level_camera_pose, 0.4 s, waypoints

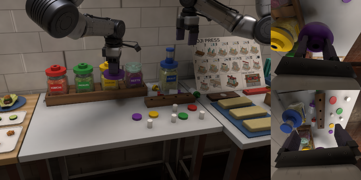R 228 216 965, 0 100 -1, 31 -1 -95, 94. L -92 325 882, -3 100 4, -6 3 -100, 42. Base. Camera 515, 0 44 90, 100 0 0
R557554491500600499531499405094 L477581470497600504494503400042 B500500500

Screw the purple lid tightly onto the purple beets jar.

L497576493495600506553508415034
